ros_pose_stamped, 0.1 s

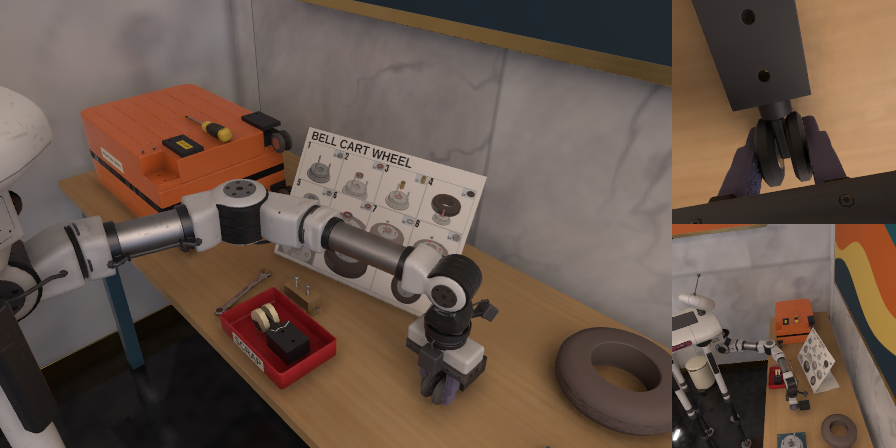R 468 -595 36, 0 0 -100, -44 -90 0, 34. Base. Camera -142 -635 745, 79 28 -55, 33 -94 0
pose: {position: {x: 0.4684, y: -0.5946, z: 0.0362}, orientation: {x: 0.975, y: -0.224, z: -0.001, w: 0.001}}
gripper: {position: 0.0335}
base: {forward: 0.0000, left: 0.0000, turn_left: 0.000}

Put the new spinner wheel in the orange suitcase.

pose: {position: {x: 0.4788, y: -0.5614, z: 0.0750}, orientation: {x: 0.982, y: -0.189, z: -0.001, w: 0.001}}
gripper: {position: 0.0006}
base: {forward: 0.0001, left: 0.0001, turn_left: 0.000}
